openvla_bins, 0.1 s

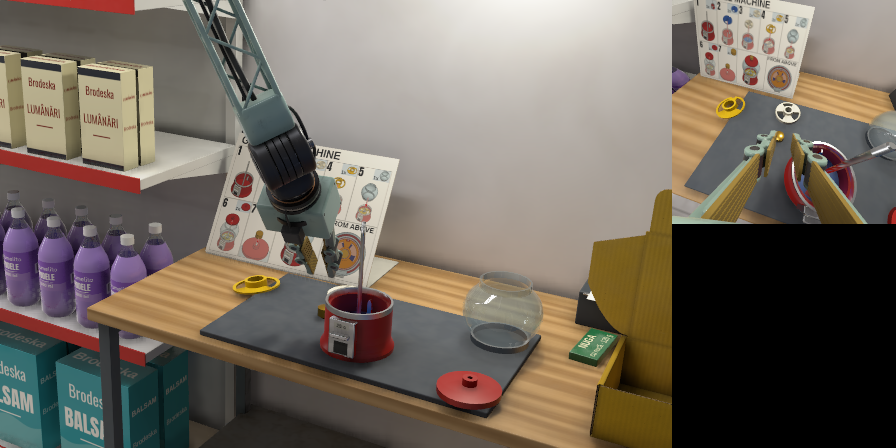R -28 73 1682, 17 53 83, 95 14 -28, 29. Camera 789, 4 -94 -33

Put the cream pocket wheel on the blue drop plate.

132 128 145 128 138 131 42
